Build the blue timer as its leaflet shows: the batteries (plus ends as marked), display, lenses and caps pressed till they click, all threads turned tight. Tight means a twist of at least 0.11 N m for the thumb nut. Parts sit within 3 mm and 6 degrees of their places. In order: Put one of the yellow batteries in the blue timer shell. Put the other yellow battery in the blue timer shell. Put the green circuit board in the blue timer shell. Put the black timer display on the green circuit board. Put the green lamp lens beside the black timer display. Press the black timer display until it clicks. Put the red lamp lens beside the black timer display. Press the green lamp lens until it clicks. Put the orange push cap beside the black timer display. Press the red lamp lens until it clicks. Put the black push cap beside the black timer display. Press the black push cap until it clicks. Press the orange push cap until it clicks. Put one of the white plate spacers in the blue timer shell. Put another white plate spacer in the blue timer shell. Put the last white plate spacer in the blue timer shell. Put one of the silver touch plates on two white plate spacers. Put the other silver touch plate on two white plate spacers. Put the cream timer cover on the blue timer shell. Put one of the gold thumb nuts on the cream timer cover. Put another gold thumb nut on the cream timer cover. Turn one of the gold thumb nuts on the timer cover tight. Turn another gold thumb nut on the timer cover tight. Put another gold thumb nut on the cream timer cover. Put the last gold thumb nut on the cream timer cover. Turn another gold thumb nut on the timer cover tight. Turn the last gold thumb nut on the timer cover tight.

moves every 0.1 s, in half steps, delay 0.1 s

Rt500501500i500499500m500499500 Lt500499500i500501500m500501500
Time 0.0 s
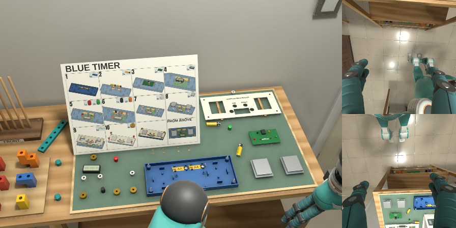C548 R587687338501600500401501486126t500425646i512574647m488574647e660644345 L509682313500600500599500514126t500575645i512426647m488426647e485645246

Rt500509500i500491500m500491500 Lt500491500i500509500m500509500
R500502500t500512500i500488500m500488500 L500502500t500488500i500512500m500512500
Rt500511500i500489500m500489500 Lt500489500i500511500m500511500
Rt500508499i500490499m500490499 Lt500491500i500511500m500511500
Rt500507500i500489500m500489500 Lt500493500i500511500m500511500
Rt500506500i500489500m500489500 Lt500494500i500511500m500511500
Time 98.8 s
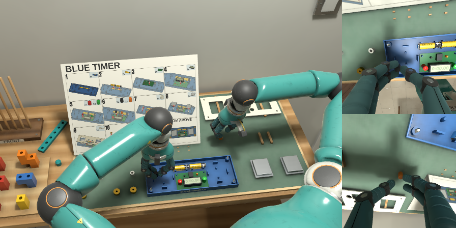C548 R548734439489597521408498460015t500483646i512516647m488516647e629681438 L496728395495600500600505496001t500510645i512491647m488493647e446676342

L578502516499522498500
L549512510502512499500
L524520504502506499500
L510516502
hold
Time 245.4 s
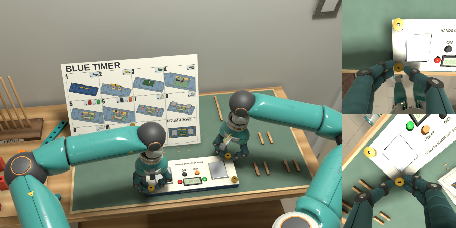C548 R550732414498600501410498543019t500481646i512517646m488518647e622681392 L490731385496600500598504519019t500519645i512483647m488482647e422674358

R499500503500392500500 L498500501500388500500e499480494
R499500503500392500500 L498500501500388500500
R499500503500392500500 L498498501500386500500
R499502503499392498500 L498500501500386500500
R499500503500392500500e492502506 L498500501500386500500
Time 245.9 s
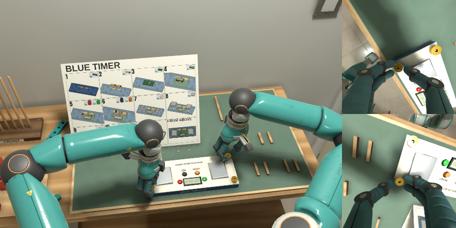C548 R550732415498600498416497445019t500481646i512517646m488518647e622684393 L489731385498600498529503596019t500519645i512483647m488482647e422670357

R498500501500392500500 L497500499500386500500
R498500501500392500500 L497500499500388500500
R497500499500392500500 L497500499500388500500e499476489
R497500499500394500500e495502504 L497500499500386500500
R497500499501396502500 L498500496500390500500
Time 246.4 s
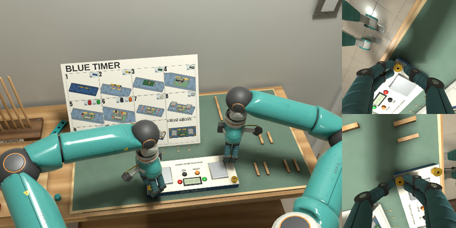C548 R550732415501600496503496400019t500481646i512517646m488518647e620686395 L488731385501600499430502571019t500519645i512483647m488482647e421665354

R497500499501414502500 L499502498500412500500
R499506498500438500500 L499504498500436500500
R500508500500468500500 L500506500500464500500
R500506500500490500500 L500506500
hold
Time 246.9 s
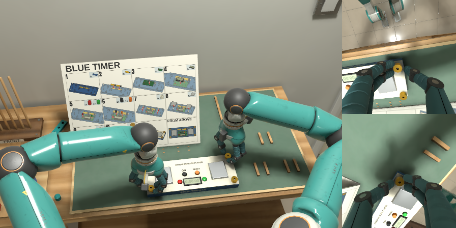C548 R550733415502600497566496425019t500481646i512517646m488518647e619687395 L488732385502600501400502507019t500519645i512483647m488483647e421662353

Lm500499500
hold
Lm500498500
Rt500505500i500496500m500495500 Lt500496500i500505499m500503500
R501500502500504500500t500506500i500495500m500494500 L500502500500504500500i500506499
R501500502500506500500 L503502501500506500500t500496500
R500500500500508500500t500501500i500499500m500494500 L501500502498508501500t500496500i500501500m500499500
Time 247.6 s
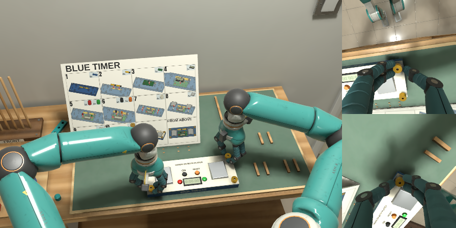C548 R550734415502600497565496424013t500484646i512515647m488515647e619687395 L488732385502600501400502508014t500516645i512485647m488485646e421662353

R500502500500514500500t500506498i500496499m500495498 L500500500498514501500t500499500m500499501
R500502500500530500500t500516493i500489496m500488495 L500500500500530500500t500491496i500508497m500506498
R501500502500550500500t500523488i500483492m500483491 L501500502500550500500t500482491i500515493m500514494
R503500501500580500500t500518491i500487494m500487494 L501500502500580500500t500476487i500520491m500519491
R503500501500604500500t500518491i500486494m500486494e506488495 L501500502500604500500t500478488i500518492m500518492e501514506
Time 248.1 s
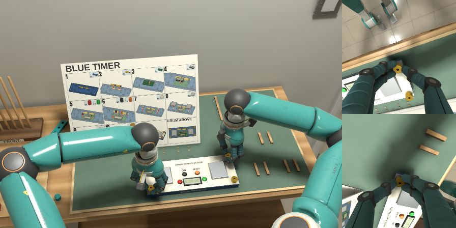C548 R550734415502600497550497414009t500486646i512513647m488512647e619687395 L488732385501600500403501526010t500514645i512487646m488486646e421664354

R502498499499614498500i500487495 L503498501500614500500
R502498499500616500500t500519491i500486494m500485494 L503498501500616500500
R502498499500616500500t500521489i500484493m500483492 L503498501500618500500
R502498499500618500500t500523488i500482492m500481492 L503498501500618500500e501514506
R501500497500618500500t500524487i500481491m500480491 L502498499500616500500
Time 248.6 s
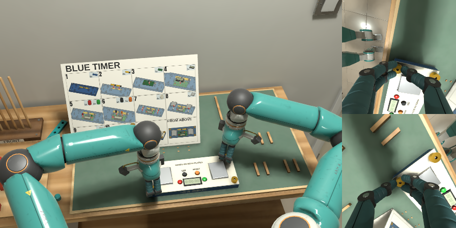C548 R550734415499600497445497417008t500487645i512513646m488512646e621685394 L489733385499600498481502598007t500512644i512488646m488488645e421669356

R501498497502616499500m500481491e506486493 L504498498500616500500
R501498497500616500500 L504500498500618500500
R501498497500614500500 L502498499499618498500e499510503
R499498498500602500500 L501498497499618498500
R499498498500584500500 L501498497502612499500
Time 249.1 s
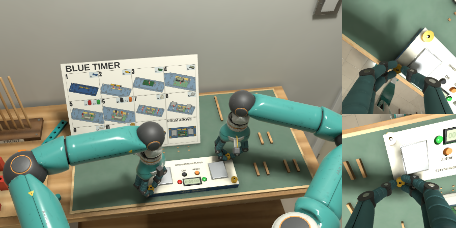C548 R551734414498600500401498511007t500488645i512512646m488511646e622683392 L489733385497600498579504561007t500512644i512488646m488488645e422673358

R499500498500568500500 L501500497500590500500
R499498498500560500500 L501498497500568500500
R499498498500556500500 L499498498500558500500
R499498498500554500500 L499498498500554500500
R499498498500556500500 L499500498500554500500e498502501
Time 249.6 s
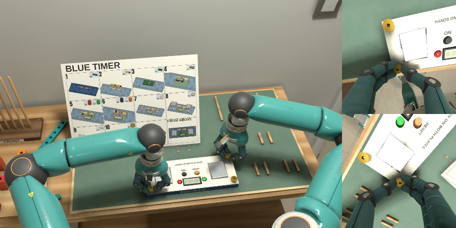C548 R550734414499600501428498570007t500487645i512512646m488511646e622682392 L489733385496600501599504485007t500512644i512488646m488488645e422676358

R499498498500556500500 L499500498500556500500
R499498498500554500500 L499498498500554500500
R498500501500552500500e500494500 L499498498500552500500
R498500501500540500500 L500498500500540500500
R500498500500526500500 L500498500499526498500
